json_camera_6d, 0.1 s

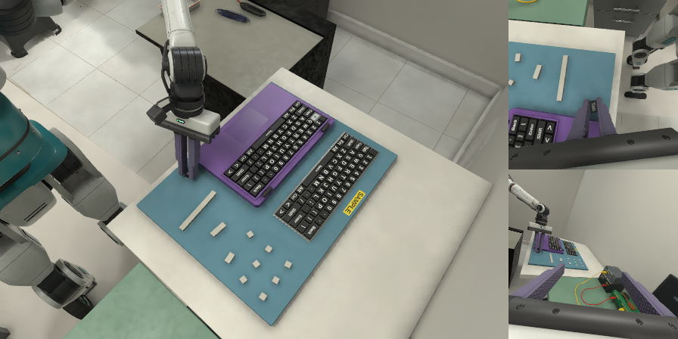R -414 255 372, 94 -18 30, 35 61 -71, 128. L -153 3 793, -12 74 66, -92 -34 22, 16. Base. Camera 1559, -2 -51 -86
{"right": {"position": [-0.414, 0.255, 0.372], "rotation": [0.058, -0.770, -0.635, 0.346, 0.612, -0.711], "gripper": 0.128}, "left": {"position": [-0.153, 0.003, 0.793], "rotation": [-0.384, 0.578, -0.720, -0.916, -0.336, 0.218], "gripper": 0.016}, "base": [0.000, 0.000, 0.000]}

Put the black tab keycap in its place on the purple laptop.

{"right": {"position": [-0.414, 0.255, 0.372], "rotation": [0.058, -0.770, -0.635, 0.346, 0.612, -0.711], "gripper": 0.128}, "left": {"position": [-0.154, -0.004, 0.781], "rotation": [-0.369, 0.583, -0.724, -0.923, -0.322, 0.210], "gripper": 0.014}, "base": [0.000, 0.000, 0.000]}
